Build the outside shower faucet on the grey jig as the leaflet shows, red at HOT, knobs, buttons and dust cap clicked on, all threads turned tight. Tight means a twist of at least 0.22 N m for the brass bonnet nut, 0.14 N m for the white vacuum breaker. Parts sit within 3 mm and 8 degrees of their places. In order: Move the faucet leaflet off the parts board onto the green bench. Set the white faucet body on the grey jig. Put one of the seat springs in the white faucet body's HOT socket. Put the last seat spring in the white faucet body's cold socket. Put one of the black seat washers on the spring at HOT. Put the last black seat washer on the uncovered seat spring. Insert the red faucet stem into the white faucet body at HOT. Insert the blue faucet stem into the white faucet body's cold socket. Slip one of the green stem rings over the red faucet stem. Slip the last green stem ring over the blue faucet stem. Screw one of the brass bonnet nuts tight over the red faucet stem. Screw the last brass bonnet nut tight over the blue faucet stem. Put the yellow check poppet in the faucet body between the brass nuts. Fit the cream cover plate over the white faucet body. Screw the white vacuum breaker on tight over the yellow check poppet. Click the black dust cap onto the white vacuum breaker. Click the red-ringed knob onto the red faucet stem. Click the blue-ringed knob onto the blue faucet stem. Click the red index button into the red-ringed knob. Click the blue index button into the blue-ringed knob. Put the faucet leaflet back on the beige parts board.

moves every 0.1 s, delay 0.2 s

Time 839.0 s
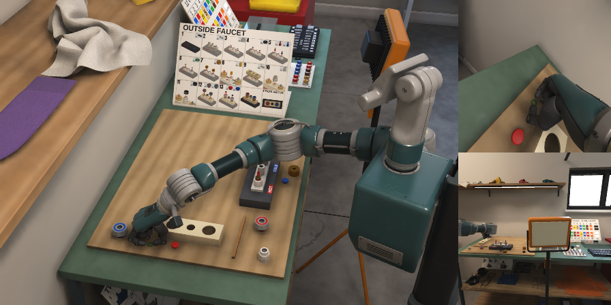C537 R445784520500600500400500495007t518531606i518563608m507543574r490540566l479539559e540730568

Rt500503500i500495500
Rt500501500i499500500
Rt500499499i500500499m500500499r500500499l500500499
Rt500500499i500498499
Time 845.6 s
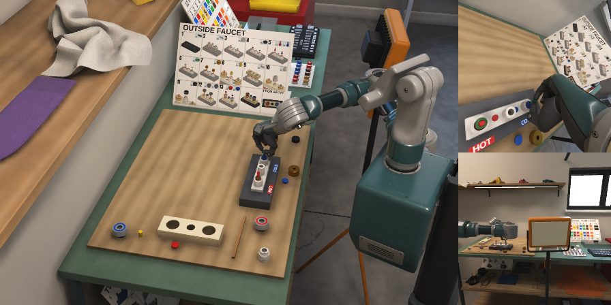C537 R525763596500600500446500584002t518533607i518557608m507543572r490541564l478539558e612719618

R500500500
hold
hold
R500500498
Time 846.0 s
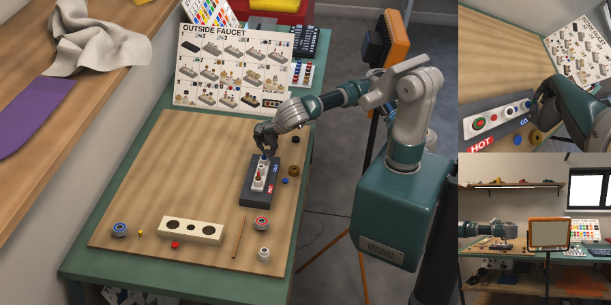C537 R526763597500600500446500584002t518533607i518557608m507543572r490541564l478539558e612719618

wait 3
R500501498
R500503498
R500505498
R501506499
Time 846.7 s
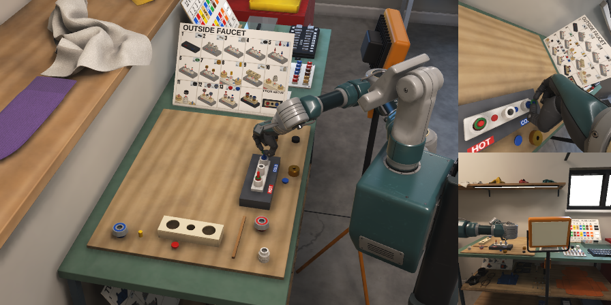C537 R525763597500600500446500584002t518533607i518557608m507543572r490541564l478539558e612719617

R501506499
R501506499
R500504498
R500503498i500499499
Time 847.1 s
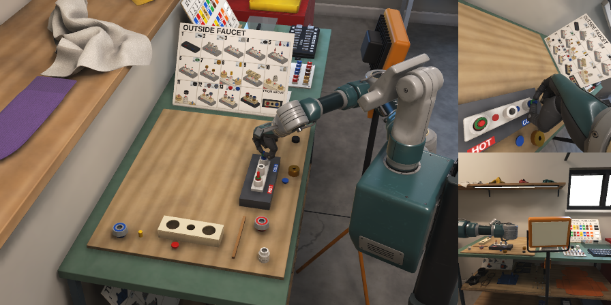C537 R526766597500600499446500584002t518533607i518558608m507543572r490541564l478539558e612720617

Ri500499500
Rt500499500i500501500
Rt500498500i500501500
Rt500497501i500502500
